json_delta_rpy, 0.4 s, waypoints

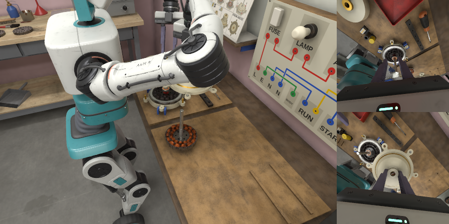R 372 -164 248, 0 1 -100, 54 -84 -1, 39. L 377 86 209, -22 -36 -91, 85 -53 1, 40. Base. Camera 68 -761 649, 25 70 -67, 94 -35 -2

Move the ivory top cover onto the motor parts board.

{"right": {"position": {"x": 43.2, "y": -144.1, "z": -1.6}, "rotation": {"roll": -0.3, "pitch": 0.0, "yaw": -0.1}, "grip": 0.00}, "left": {"position": {"x": -24.4, "y": -37.8, "z": 11.9}, "rotation": {"roll": 4.8, "pitch": -6.2, "yaw": -18.9}, "grip": 0.39}, "base": {"forward": -0.1, "left": 0.1, "turn_left": 0.0}}
